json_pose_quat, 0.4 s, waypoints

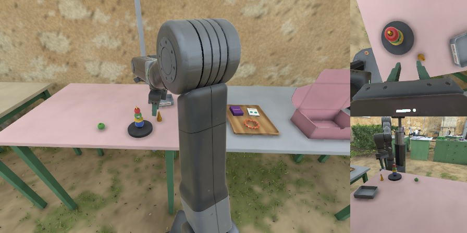R 427 355 106, 3 16 -99, 96 28 7, 42. Base. Camera -89 35 510, 74 31 -59, 39 -92 0
{"arm": {"position": [0.427, 0.355, 0.106], "rotation": [0.036, -0.597, -0.798, -0.071], "gripper": 0.042}, "base": [0.000, 0.000, 0.000]}

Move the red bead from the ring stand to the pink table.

{"arm": {"position": [0.402, 0.363, 0.120], "rotation": [0.064, -0.687, -0.712, -0.130]}, "base": [0.001, -0.001, 0.000]}
